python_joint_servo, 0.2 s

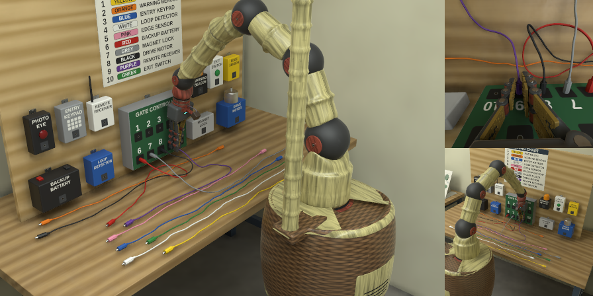R joints -6 26 28 81 2 34 -9, 706 75 848, 18 4 -98, -21 98 0, 12. Torso joints 163. Base. Camera -887 1087 1733, 71 -55 -43, -61 -79 0
arm.servo_j([-0.100, 0.462, 0.487, 1.419, 0.042, 0.587, -0.149])
arm.gripper.move(0.012)
torso.move(0.163)
base.move(0.000, 0.000, 0.000)

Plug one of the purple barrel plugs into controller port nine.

arm.servo_j([-0.099, 0.461, 0.487, 1.420, 0.040, 0.588, -0.148])
arm.gripper.move(0.023)
